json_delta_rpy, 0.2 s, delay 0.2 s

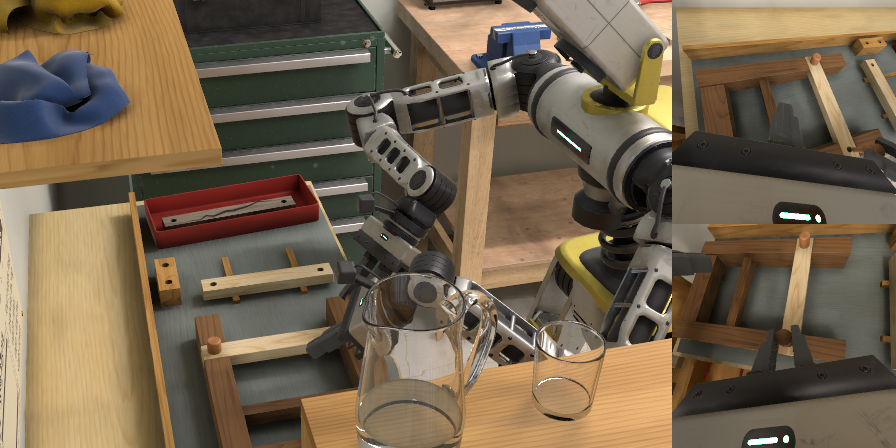R 477 17 981, 67 16 -72, 24 -97 0, 21. L 578 145 1004, 64 -38 -67, -50 -86 0, 0. Base. Camera 921 1231 1910, -28 -81 -52, -95 32 0

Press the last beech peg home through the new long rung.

{"right": {"position": {"x": -0.3, "y": 0.6, "z": -7.6}, "rotation": {"roll": 0.4, "pitch": 0.6, "yaw": -0.4}, "grip": 0.00}}
